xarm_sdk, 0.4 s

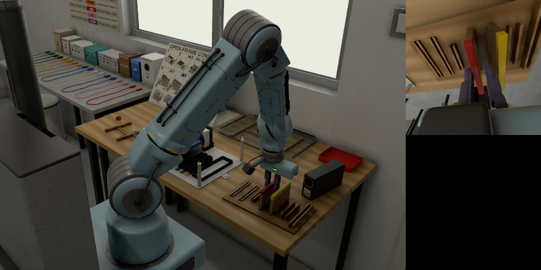R 473 -89 78, 0 0 -100, 6 -100 0, 18. Base. Camera -359 -614 742, 64 61 -46, 69 -72 0
arm.set_servo_cartesian([472.9, -88.9, 77.6, 179.7, 0.2, 3.6])
arm.set_gripper_position(207)
base.move(0.0, 0.0, 0.0)

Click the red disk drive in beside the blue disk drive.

arm.set_servo_cartesian([472.9, -88.8, 78.0, 179.7, 0.1, 3.6])
arm.set_gripper_position(0)
